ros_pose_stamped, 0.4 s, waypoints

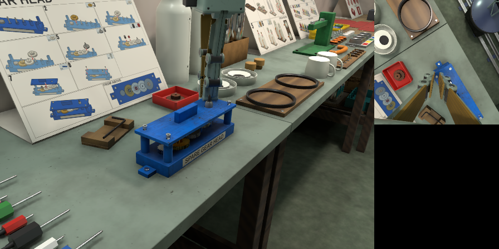R 843 182 91, 0 0 -100, -78 62 0, 14. Base. Camera 464 774 331, 53 -73 -42, -80 -60 4
pose: {position: {x: 0.8427, y: 0.1818, z: 0.0912}, orientation: {x: 0.434, y: -0.901, z: 0.001, w: 0.001}}
gripper: {position: 0.0141}
base: {forward: 0.0000, left: 0.0000, turn_left: 0.000}

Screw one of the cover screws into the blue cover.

pose: {position: {x: 0.8427, y: 0.1814, z: 0.0911}, orientation: {x: 0.702, y: -0.712, z: -0.002, w: -0.001}}
